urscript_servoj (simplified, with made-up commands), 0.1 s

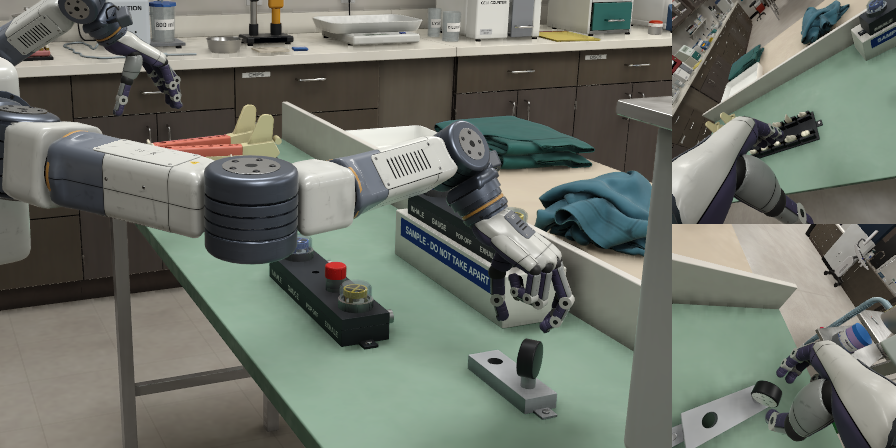R joints 82 75 -81 83 -128 82 -104, 549 -613 116, -1 0 -100, 40 -91 -1, 42, tips 15 18 124, 24 75 125, 6 76 125, -10 40 66, -22 39 59. L joints 81 56 -53 123 68 -100 57, 500 228 258, 0 0 -100, -100 0 0, 96, tips 15 12 123, 21 -106 124, 4 -106 125, -13 -107 122, -28 -104 102. Torso joints 669. Base. Camera -401 -1369 605, 61 73 -30, 77 -64 1
right: servoj([1.4341, 1.3104, -1.4192, 1.4505, -2.2277, 1.4256, -1.8115])
right: rq_move(143)
right: set_thumb([0.015, 0.018, 0.124])
right: set_index([0.024, 0.075, 0.125])
right: set_middle([0.006, 0.076, 0.125])
right: set_ring([-0.010, 0.040, 0.066])
right: set_little([-0.022, 0.039, 0.059])
left: servoj([1.4187, 0.9742, -0.9199, 2.1383, 1.1912, -1.7475, 0.9883])
left: rq_move(0)
left: set_thumb([0.015, 0.012, 0.123])
left: set_index([0.021, -0.106, 0.124])
left: set_middle([0.004, -0.106, 0.125])
left: set_ring([-0.013, -0.107, 0.122])
left: set_little([-0.028, -0.104, 0.102])
set_torso([0.669])
set_base([0.000, 0.000, 0.0000])

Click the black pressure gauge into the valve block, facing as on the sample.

right: servoj([1.4197, 1.3096, -1.4221, 1.4200, -2.2333, 1.3964, -1.8047])
right: rq_move(142)
right: set_middle([0.006, 0.075, 0.125])
right: set_little([-0.021, 0.039, 0.059])
